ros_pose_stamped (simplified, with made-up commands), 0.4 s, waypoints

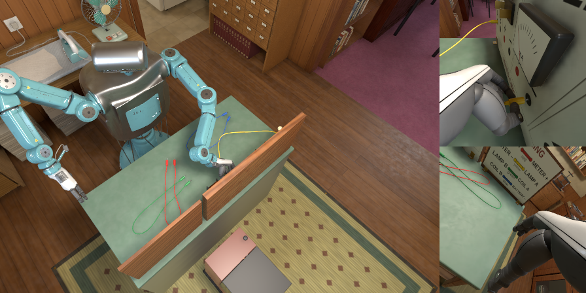R 319 -469 154, 0 0 -100, 100 0 0, 96, tips 15 -12 123, 21 106 124, 4 106 125. L 726 84 102, 70 -16 -70, 3 -97 25, 1, tips 17 -34 106, 18 -56 108, 7 -45 63. Base. Camera 1040 -358 1294, -35 38 -86, 69 73 4
right_pose: {position: {x: 0.3189, y: -0.4686, z: 0.1540}, orientation: {x: 0.707, y: 0.707, z: 0.001, w: 0.001}}
right_gripper: {position: 0.0960}
right_thumb: {thumb_x: 0.0150, thumb_y: -0.0120, thumb_z: 0.1231}
right_index: {index_x: 0.0212, index_y: 0.1056, index_z: 0.1243}
right_middle: {middle_x: 0.0040, middle_y: 0.1063, middle_z: 0.1253}
left_pose: {position: {x: 0.7261, y: 0.0837, z: 0.1018}, orientation: {x: 0.920, y: 0.062, z: 0.370, w: 0.112}}
left_gripper: {position: 0.0013}
left_thumb: {thumb_x: 0.0168, thumb_y: -0.0342, thumb_z: 0.1062}
left_index: {index_x: 0.0185, index_y: -0.0558, index_z: 0.1084}
left_middle: {middle_x: 0.0066, middle_y: -0.0453, middle_z: 0.0628}
base: {forward: 0.0000, left: 0.0000, turn_left: 0.000}

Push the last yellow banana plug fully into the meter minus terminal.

right_pose: {position: {x: 0.3192, y: -0.4684, z: 0.1540}, orientation: {x: 0.707, y: 0.707, z: 0.000, w: 0.001}}
left_pose: {position: {x: 0.7361, y: 0.0811, z: 0.1012}, orientation: {x: 0.919, y: 0.079, z: 0.369, w: 0.109}}
left_gripper: {position: 0.0000}
left_thumb: {thumb_x: 0.0208, thumb_y: -0.0542, thumb_z: 0.0942}
left_index: {index_x: 0.0235, index_y: -0.0368, index_z: 0.0954}
left_middle: {middle_x: 0.0066, middle_y: -0.0452, middle_z: 0.0624}
base: {forward: 0.0000, left: 0.0002, turn_left: 0.000}
